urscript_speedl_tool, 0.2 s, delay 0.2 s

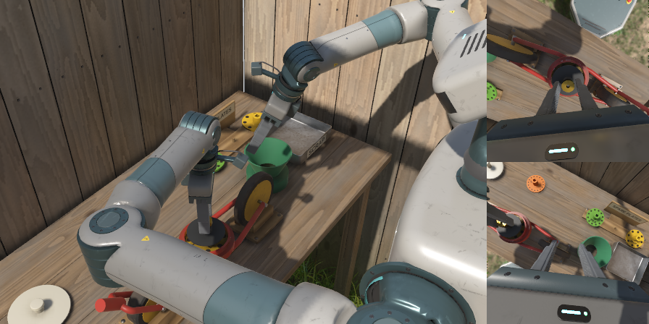R 28 842 1069, -38 92 12, 30 0 95, 56. L -91 921 872, 0 100 0, -3 0 -100, 40. Base. Camera 1087, 0 65 76, 100 0 0

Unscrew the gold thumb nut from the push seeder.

speedl(in_tool([0.000, 0.000, 0.000, 0.00, 0.00, 0.00]), a=5) # right
rq_move(143) # right
speedl(in_tool([-0.001, 0.002, -0.001, 0.00, 0.00, 2.12]), a=5) # left
rq_move(174) # left
set_base([0.000, 0.000, 0.00])
